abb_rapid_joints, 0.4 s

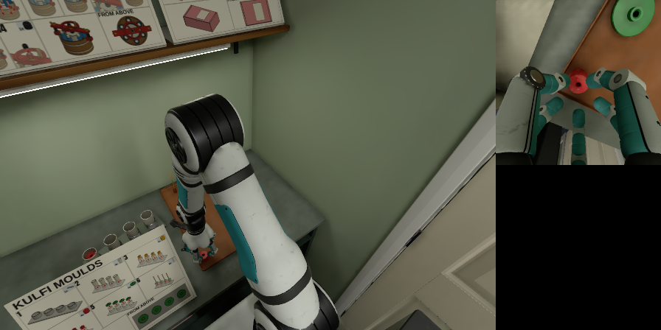R joints -5 35 127 1 18 117, 456 34 71, -1 0 -100, -38 -92 0, 43, tips 0 -30 147, 28 -9 147, 17 24 147, -17 24 147, -28 -9 146. Torso joints 781. Base. Camera 10 140 912, 59 -42 -69, -57 -82 0
MoveAbsJ [-4.7,35.0,126.8,0.6,18.4,116.6], vmax, fine, tool0;
g_MoveTo 43.4;
Set_thumb [0.0,-29.6,146.6];
Set_index [27.8,-8.9,146.7];
Set_middle [17.2,24.1,146.7];
Set_ring [-17.0,24.5,146.8];
Set_little [-28.0,-8.9,146.4];
Set_torso [780.9];
Set_base [0.0,0.0,0.0];

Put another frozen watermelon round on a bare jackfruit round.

MoveAbsJ [-4.8,38.7,125.7,0.7,15.9,116.6], vmax, fine, tool0;
g_MoveTo 43.3;
Set_thumb [0.0,-29.3,146.6];
Set_index [27.9,-8.9,146.7];
Set_middle [17.6,24.4,146.6];
Set_ring [-17.0,24.3,146.8];
Set_little [-27.9,-8.8,146.5];
Set_base [-0.1,0.1,0.0];
